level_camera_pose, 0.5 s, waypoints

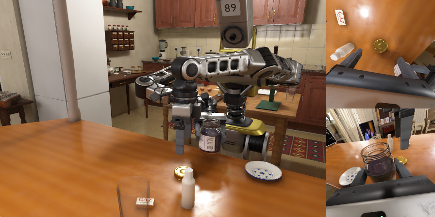R 152 312 699, -13 21 -97, -99 0 14, 71. L 57 287 616, 0 100 0, 27 0 96, 100. Camera 399, 0 29 96, 100 1 0
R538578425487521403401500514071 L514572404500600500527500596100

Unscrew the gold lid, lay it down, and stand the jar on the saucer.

R565577409503521402400499497061 L514569404
